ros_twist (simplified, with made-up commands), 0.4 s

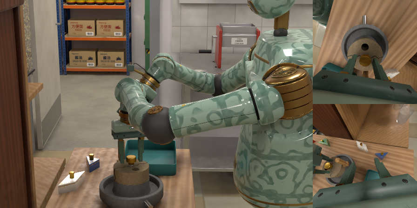R 514 -216 223, 59 35 -73, 52 -86 0, 55. L 463 -31 140, 0 1 -100, 93 36 0, 46. Base. Camera 233 1394 740, 10 -95 -28, -99 -11 0

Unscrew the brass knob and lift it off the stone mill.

right_twist: {linear: {x: 0.000, y: 0.000, z: 0.000}, angular: {x: 0.00, y: 0.00, z: 0.00}}
right_gripper: {position: 0.055}
left_twist: {linear: {x: -0.001, y: 0.002, z: -0.003}, angular: {x: 0.00, y: 0.02, z: -2.23}}
left_gripper: {position: 0.046}
cmd_vel: {linear: {x: 0.000, y: 0.000}, angular: {z: 0.000}}
